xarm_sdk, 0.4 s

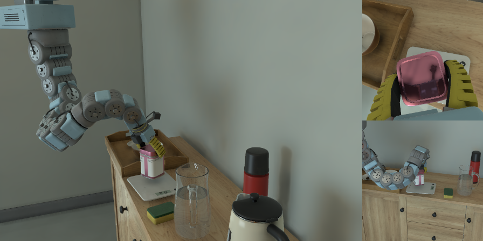R 522 172 144, -5 47 -88, 100 10 0, 78. Base. Camera 1507 -680 654, -67 69 -28, 72 69 -2
arm.set_servo_cartesian([521.6, 171.6, 143.9, -179.9, -28.4, 95.5])
arm.set_gripper_position(717)
base.move(0.0, 0.0, 0.0)

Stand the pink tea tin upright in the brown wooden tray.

arm.set_servo_cartesian([521.9, 173.0, 159.1, -179.8, -28.7, 95.6])
arm.set_gripper_position(626)
base.move(0.1, 0.2, 0.0)
